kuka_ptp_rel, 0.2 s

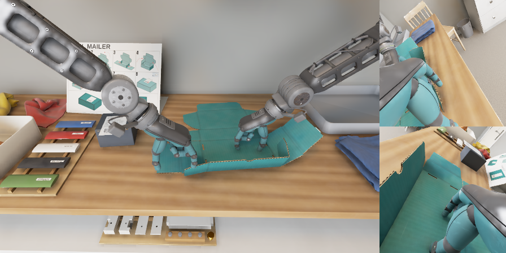R joints -22 45 -74 101 -25 -16 18, -30 -89 17, -1 0 -100, 19 98 0, 35, tips 15 12 125, 15 80 125, 6 44 74, -10 40 66. L joints -59 51 -48 110 -16 -8 -18, -165 152 89, -1 0 -100, 2 100 0, 51, tips 15 -2 124, 15 -92 126, 6 -44 75, -10 -40 66. Torso joints 590. Base. Camera -566 145 471, 83 -6 -55, -8 -100 -1

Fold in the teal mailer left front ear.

R: PTP_REL {A1 0.65, A2 -0.04, A3 -0.80, A4 0.44, A5 0.93, A6 -1.69, A7 -0.48}
R: GRIP(41.0)
R: SET_index({index_x 0.0, index_y 1.4, index_z -0.6})
L: PTP_REL {A1 2.88, A2 -1.96, A3 -1.44, A4 -3.99, A5 0.63, A6 1.60, A7 0.05}
L: GRIP(51.1)
